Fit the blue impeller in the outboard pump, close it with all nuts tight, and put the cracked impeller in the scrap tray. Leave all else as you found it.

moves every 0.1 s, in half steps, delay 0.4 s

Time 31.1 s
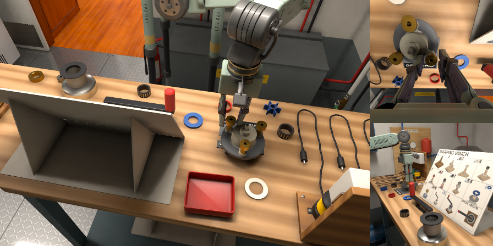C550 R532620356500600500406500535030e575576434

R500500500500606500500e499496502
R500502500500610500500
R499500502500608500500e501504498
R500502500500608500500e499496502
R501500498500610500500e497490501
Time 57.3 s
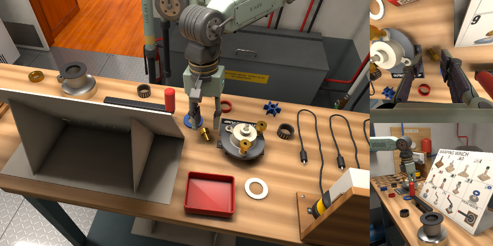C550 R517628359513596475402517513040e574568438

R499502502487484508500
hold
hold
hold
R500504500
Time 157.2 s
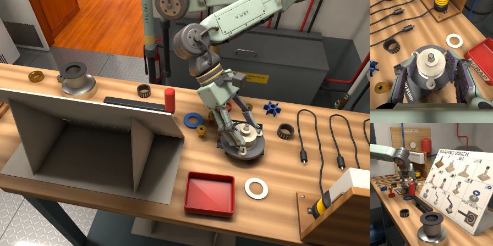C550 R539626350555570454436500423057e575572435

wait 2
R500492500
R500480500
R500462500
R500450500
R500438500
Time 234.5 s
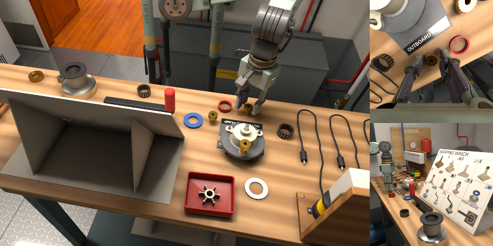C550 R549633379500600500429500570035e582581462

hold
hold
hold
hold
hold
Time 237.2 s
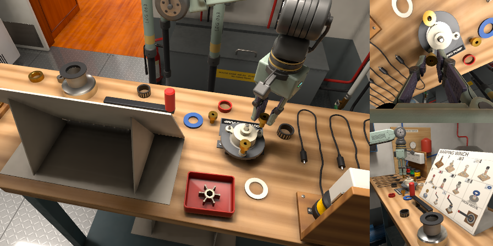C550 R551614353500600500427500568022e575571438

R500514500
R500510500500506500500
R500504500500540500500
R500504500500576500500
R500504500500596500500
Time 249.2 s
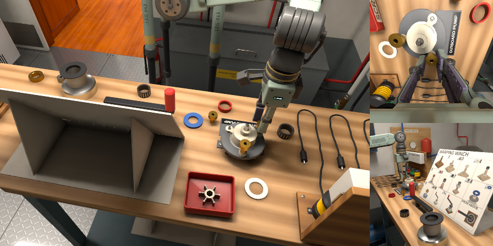C550 R551621353500600500538500593022e577575438

R502500501500590500500
R502500501500566500510
R502500501500534500508
hold
hold
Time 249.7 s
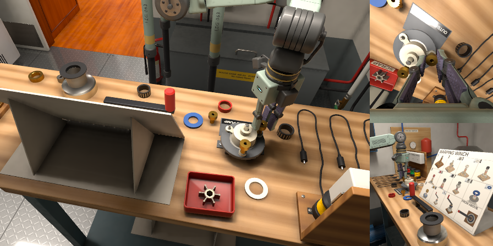C550 R551621353500600500597500522022e577577437

R498502499500494500500
R500500500500460500500
R500500500500422500500
R500500500500398500500
R498500499500394500500e493470508
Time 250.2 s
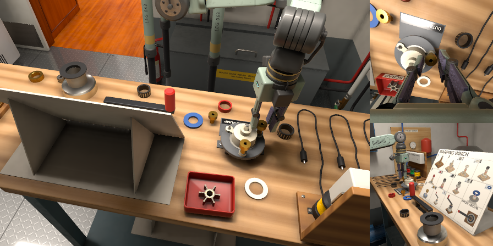C550 R551621353500600501600500509031e577578437

R500500500500394500500
R500498500500394500500
R500500500500394500500
R500500500500394500500
R502500501500396500500
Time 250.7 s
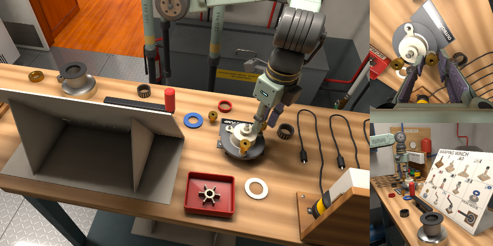C550 R551621353500600500562500578031e576572439

R500500500500394500500e501498504
R500500500500396500500
R501500498500400500500e502504501
R502498501500426500500e504512499
R500500500500456500500
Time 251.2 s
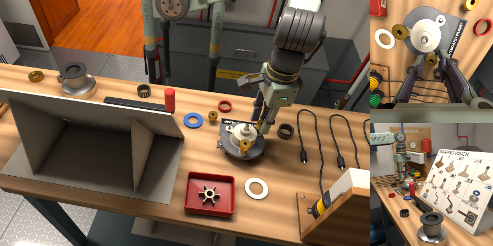C550 R551621353500600500484500599031e574567440

R500502500500482500500
hold
hold
R500500500500502500470
hold
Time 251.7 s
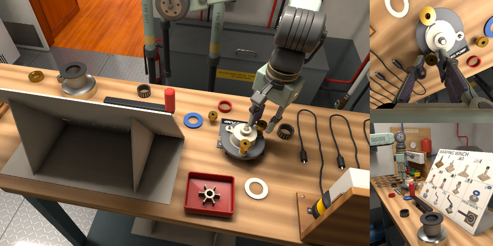C550 R551621353500600500428500569031e575569440

R500500500500506500500
R500500500500518500500
R500500500500556500500
R500500500500592500500
R500500500500614500500
R500500500500618500500
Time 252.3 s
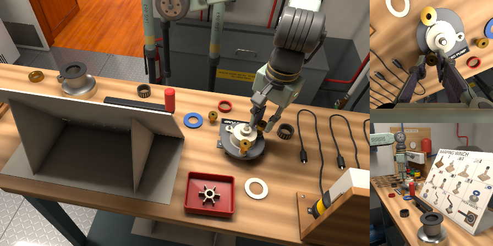C550 R551621353500600500430500571023e575569440

R500500500500618500500
R500500500500620500500
R500500500500620500500e503510499
R500500500500618500500e499494502
R502500501500616500500
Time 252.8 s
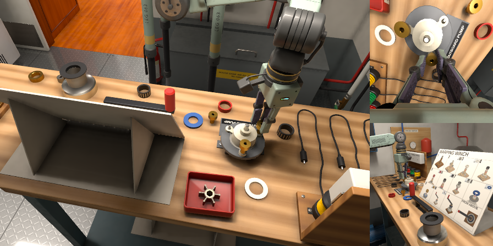C550 R551621353500600500496500600022e576575438

R502500501500614500500
R502500501500592500500
R502500501500564500510
R502500501500534500508
hold
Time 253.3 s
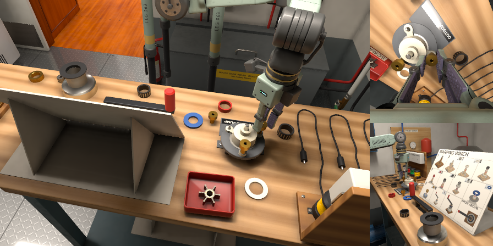C550 R551621353500600500589500545022e577578437

hold
R498500499500494500500
R500500500500460500500
R500500500500420500500
R500500500500398500500
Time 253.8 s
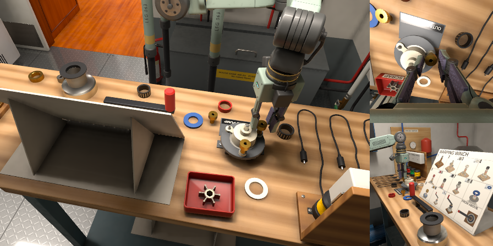C550 R551621353500600500600500507031e578580437

R498498499500394500500
R500500500500396500500
R500500500500396500500e493470508
R500500500500394500500
R500498500500396500500
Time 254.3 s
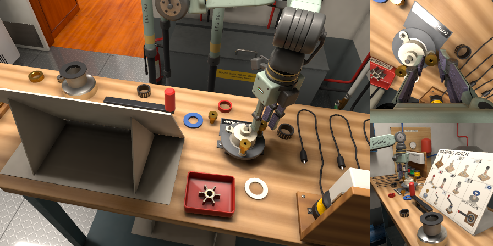C550 R551621353500600500581500559030e577577437

R500498500500394500500
R500500500499394502500
R500500500498392499500
R500500500500398500500e501500503
R500498500500428500500
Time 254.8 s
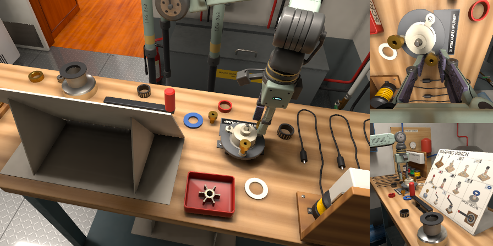C550 R551621353500600500503500600030e575570439

R500502500500456500470
hold
R500500500500498500500
R498498499499508502500
R498498499500520500500
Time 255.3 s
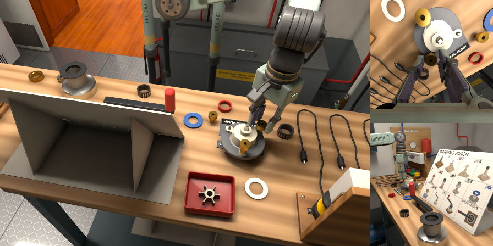C550 R551621353500600500430500572030e575568440

R498498499500556500500
R500498500500592500500
R500498500500614500500
R500498500500616500500
R500498500500618500500
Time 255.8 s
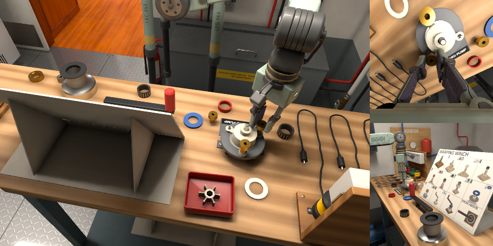C550 R551621353500600500434500576023e575569440

R500498500500618500500
R500498500500620500500
R500498500500620500500e500502500
R500498500500618500500e498494499
R500498500500612500500
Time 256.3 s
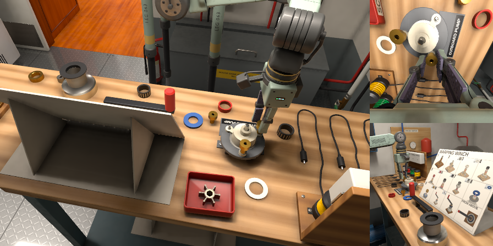C550 R551621353500600500516500599022e577575438

R500498500500592500500
R500498500500566500510
R500498500500534500508
R500498500500512500500
R500502500
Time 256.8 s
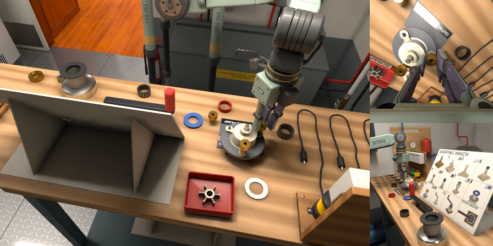C550 R551621353500600500596500529022e577579437

R500502500500494500500
R500500500500458500500
R500500500500420500500
R500500500500398500500
R500500500500396500500
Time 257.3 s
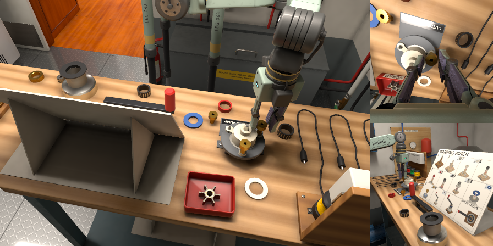C550 R551621353500600500600500507031e577580437

R500500500500394500500e493470508
R500500500500396500500
R500500500500392500500
R500500500499394502500
R500500500499394502500
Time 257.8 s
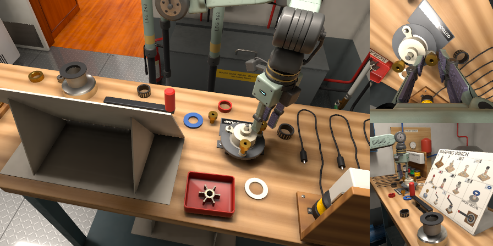C550 R551621353500600500575500566030e577576438

R502500501500394500500
R500498500500396500500e499494502
R500500500500400500500
R500500500500428500500
R500500500500458500500
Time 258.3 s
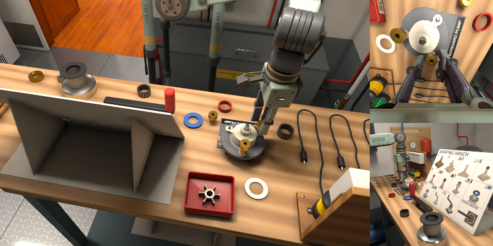C550 R551621353499600500483500599030e574568440

R500498500500482500500
hold
R500500500500500500500
hold
R500500500500500500470
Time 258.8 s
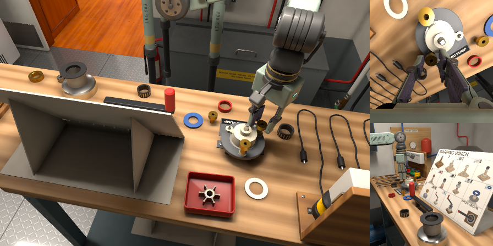C550 R551621353500600500428500569030e574566440

hold
R500502500500502500500
R500500500500508500500
R500500500500520500500
R500502500500554500500
R500502500500592500500
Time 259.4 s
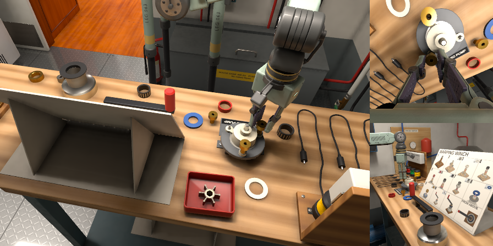C550 R551621353500600500427500569023e574566440

R500502500500614500500
R500502500500618500500
R500502500500618500500
R500502500500618500500
R500502500500620500500
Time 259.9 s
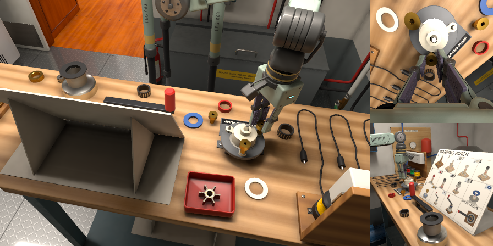C550 R551621353500600500475500597022e576571439

R500502500500618500500
R500502500500616500500e498496499
R500502500500614500500
R500502500500590500500
R500502500500566500510
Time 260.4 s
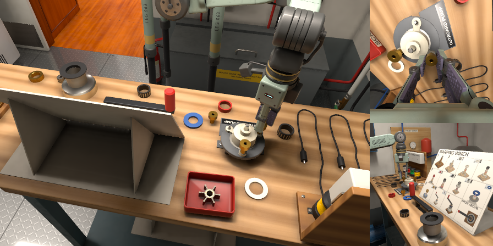C550 R551621353500600500564500577022e577577438

R500502500500534500507
hold
hold
R498498499500494500500
R500498500500458500500
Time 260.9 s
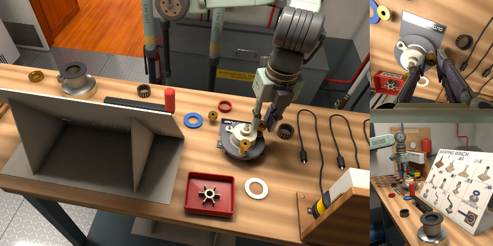C550 R551621353500600500600500508026e577579437

R501500498500420500500
R500500500500398500500
R500500500500394500500
R500500500500396500500e493470508
R500500500500394500500
